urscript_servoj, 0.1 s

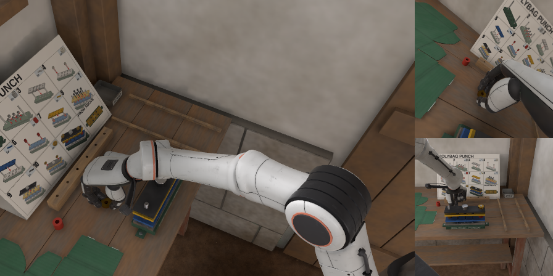R joints 64 30 99 29 22 -53, 410 -581 21, 0 1 -100, 69 -72 0, 18, tips 21 47 177, 34 84 178, 9 87 178, -14 61 79, -31 59 72. Torso joints 460. Base. Camera 487 -39 997, -35 -52 -78, -90 42 12
servoj([1.1188, 0.5188, 1.7230, 0.5000, 0.3888, -0.9206])
rq_move(222)
set_thumb([0.021, 0.047, 0.177])
set_index([0.034, 0.084, 0.178])
set_middle([0.009, 0.087, 0.178])
set_ring([-0.014, 0.061, 0.079])
set_little([-0.031, 0.059, 0.072])
set_torso([0.460])
set_base([0.000, 0.000, 0.0000])

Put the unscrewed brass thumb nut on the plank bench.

servoj([1.1199, 0.5175, 1.7250, 0.5037, 0.3880, -0.9238])
rq_move(223)
set_thumb([0.021, 0.046, 0.177])
set_middle([0.009, 0.088, 0.179])
set_ring([-0.015, 0.060, 0.079])
set_little([-0.030, 0.059, 0.073])
